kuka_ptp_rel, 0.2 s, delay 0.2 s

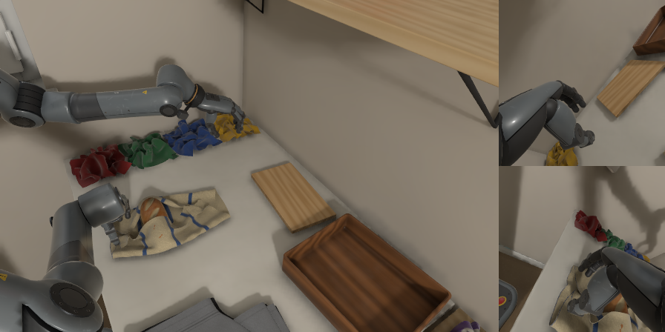R joints 42 27 -96 100 29 -33 16, 321 123 37, 0 1 -100, 8 100 1, 60, tips 17 8 124, 27 85 125, 6 85 125, -16 85 121. L joints 19 25 -19 86 11 -50 17, 680 259 175, 22 7 -97, -97 14 -21, 49, tips 17 -14 123, 27 -79 124, 6 -80 124, -16 -80 121. Torso joints 794. Camera 405 -538 740, 31 70 -64, 92 -38 3

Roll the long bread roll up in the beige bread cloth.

R: PTP_REL {A1 -0.91, A2 -0.33, A3 0.00, A4 -1.20, A5 -1.03, A6 0.85, A7 -0.07}
R: GRIP(60.3)
L: PTP_REL {A1 0.15, A2 -0.03, A3 -0.03, A4 -0.28, A5 0.06, A6 0.08, A7 -0.03}
L: GRIP(49.4)
